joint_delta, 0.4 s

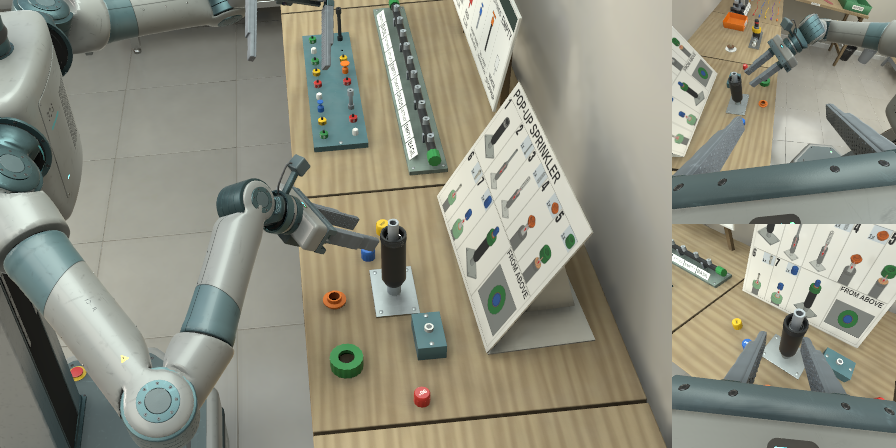R joints 52 53 -51 133 -138 73 45, 625 -191 165, 70 33 -63, 42 -91 0, 54. L joints 67 38 -33 108 -66 88 -5, 536 93 351, -11 -81 -58, -95 -9 31, 128. Torso joints 716. Camera 522 -1356 1258, 4 74 -67, 99 -10 -5

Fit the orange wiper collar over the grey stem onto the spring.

R386563463513451360444500 L501500500499500501500500
